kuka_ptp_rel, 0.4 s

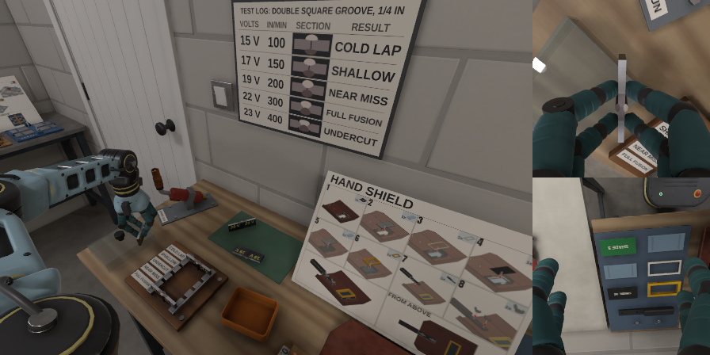R joints 45 126 -24 130 -54 93 109, 275 -386 1116, 0 0 -100, 0 100 0, 112, tips 19 -66 131, 19 66 131, -19 66 131, -19 -66 131. L joints 69 97 -88 68 -80 74 -73, 301 686 880, 0 0 -100, 74 -67 0, 2, tips 18 10 131, 19 -9 131, -19 -9 131, -19 9 132. Torso joints 689. Base. Head 40 33. Camera 119 58 1410, 64 54 -55, 64 -77 0

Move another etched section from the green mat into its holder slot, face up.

R: PTP_REL {A1 0.12, A2 0.06, A3 -0.17, A4 0.00, A5 -0.02, A6 -0.03, A7 -0.11}
L: PTP_REL {A1 0.75, A2 1.34, A3 2.03, A4 2.29, A5 -1.37, A6 2.44, A7 1.92}
L: GRIP(0.5)
L: SET_thumb({thumb_x 0.0, thumb_y -4.8, thumb_z -2.3})
L: SET_index({index_x 0.0, index_y 5.9, index_z -3.0})
L: SET_middle({middle_x 0.0, middle_y 6.3, middle_z -4.0})
L: SET_ring({ring_x 0.0, ring_y -6.3, ring_z -3.8})
